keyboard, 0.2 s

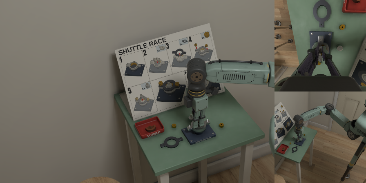R 116 1234 1262, 0 100 -1, -37 0 93, 9. Base. Camera 1304, -6 64 76, 100 9 0

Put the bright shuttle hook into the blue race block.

> a6 r18 s3 z40
